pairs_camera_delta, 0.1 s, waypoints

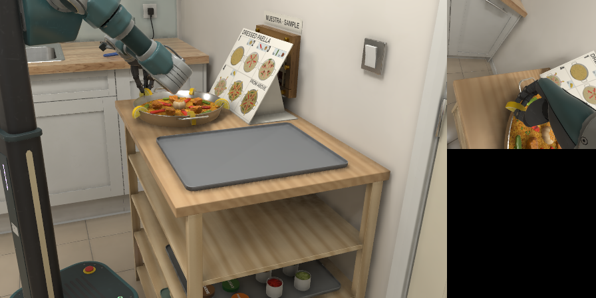R -295 -226 1722, 10 95 30, 54 -31 78, 10, tips 15 35 124, 24 59 126, 6 59 125, -11 42 57, -22 41 52. Base. Camera 519, 1 -92 -38

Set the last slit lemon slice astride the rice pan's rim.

position x=+3 y=+11 z=+2 rotation rx=+0.2 ry=-0.2 rz=-0.1 grip=-10 thumb thumb_x=+1 thumb_y=+8 thumb_z=-3 index index_x=+0 index_y=-4 index_z=-1 middle middle_x=+1 middle_y=-3 middle_z=-1 ring ring_x=+0 ring_y=+0 ring_z=+0 little little_x=+1 little_y=-1 little_z=+2 | base forward=+0 left=-1 turn_left=+0.0
